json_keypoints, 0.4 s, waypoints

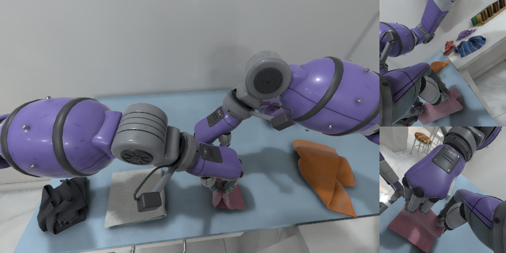R 407 -94 923, 0 -18 -98, 0 98 -18, 0, tips 16 37 125, 21 52 126, 4 52 125, -13 47 122. L 321 -94 925, 0 -18 -98, 0 98 -18, 2, tips 14 -36 125, 21 -52 126, 5 -53 127, -12 -48 122. Base. Head -6 46. Camera 180 -8 1269, 69 -7 -72, -10 -100 0
{"right": {"points": [406.4, -72.6, 1041.6, 406.6, -104.0, 925.3, 406.5, -84.0, 921.7], "thumb": [15.8, 36.6, 125.4], "index": [20.7, 52.1, 126.2], "middle": [3.7, 51.6, 125.4], "ring": [-12.8, 46.8, 122.1]}, "left": {"points": [321.0, -72.0, 1042.7, 321.0, -83.3, 922.7, 321.0, -104.8, 926.7], "thumb": [14.4, -35.6, 124.6], "index": [20.5, -52.1, 125.9], "middle": [4.6, -52.9, 126.6], "ring": [-12.5, -48.0, 122.2]}, "base": [0.0, 0.0, 0.000], "head": [-0.098, 0.801]}

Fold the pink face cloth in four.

{"right": {"points": [405.9, -33.8, 1014.6, 406.6, -76.5, 902.0, 406.5, -57.3, 896.5], "thumb": [19.5, 73.0, 107.5], "index": [19.1, 29.2, 115.2], "middle": [4.6, 41.3, 119.8], "ring": [-12.7, 46.6, 122.1]}, "left": {"points": [321.3, -34.5, 1016.2, 321.1, -57.6, 898.0, 321.1, -76.8, 903.5], "thumb": [19.4, -70.6, 108.6], "index": [19.2, -31.1, 115.9], "middle": [4.9, -40.1, 120.1], "ring": [-13.0, -46.8, 121.2]}, "base": [-0.2, 0.0, 0.000], "head": [-0.100, 0.801]}
